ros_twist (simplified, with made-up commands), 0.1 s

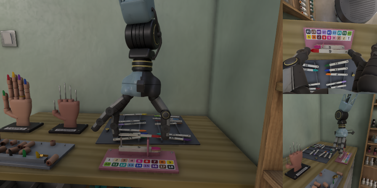R 336 -479 85, -9 5 -99, 26 97 3, 122, tips 0 -75 177, 30 124 157, 0 70 180, -30 126 156. Base. Camera -134 -397 284, 97 -18 -18, -18 -98 0

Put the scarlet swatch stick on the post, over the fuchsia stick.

twist: {linear: {x: -0.001, y: -0.003, z: -0.038}, angular: {x: 0.00, y: 0.00, z: 0.00}}
gripper: {position: 0.108}
thumb: {thumb_x: 0.000, thumb_y: 0.000, thumb_z: 0.000}
index: {index_x: 0.000, index_y: 0.000, index_z: 0.000}
middle: {middle_x: 0.000, middle_y: 0.000, middle_z: 0.000}
ring: {ring_x: 0.000, ring_y: 0.000, ring_z: 0.000}
cmd_vel: {linear: {x: 0.000, y: 0.000}, angular: {z: 0.00}}
